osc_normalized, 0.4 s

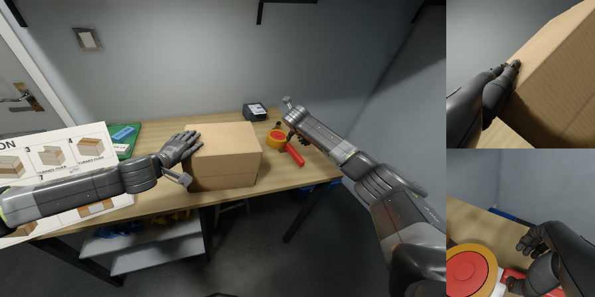R 606 -500 86, 38 -1 -93, -3 -100 0, 43, tips 15 18 124, 21 76 126, 5 75 125, -12 77 122, -28 79 109. L 527 -14 137, 37 -24 -90, -75 48 -44, 30, tips 55 -104 74, 27 -144 97, 4 -153 102, -18 -145 97, -40 -123 85. Base. Head -15 38. Camera 100 -23 557, 72 -20 -66, -25 -97 1

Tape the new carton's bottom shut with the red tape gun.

[-0.024, 0.024, -0.102, -0.006, 0.002, 0.007, 0.11, 0.000, 0.000, 0.000, 0.000, 0.000, 0.000, 0.000, 0.000, 0.000, 0.000, 0.000, 0.000, 0.000, 0.000, 0.000, 0.000, 0.002, -0.007, 0.000, 0.000, 0.000, 0.42, 0.000, 0.000, 0.000, 0.000, 0.000, 0.000, 0.009, -0.005, -0.006, 0.003, 0.001, 0.007, 0.000, 0.000, 0.000, 0.000, 0.000, 0.000, 0.000, 0.000]
